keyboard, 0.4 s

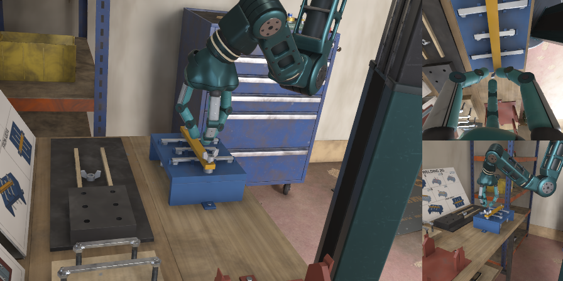R 27 307 733, 0 100 0, 95 -1 -31, 17, tips 0 -17 153, 14 8 152, -14 8 152. Base. Camera 442, 5 40 92, 99 -13 0

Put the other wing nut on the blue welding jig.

> a91 f7 s3 q10
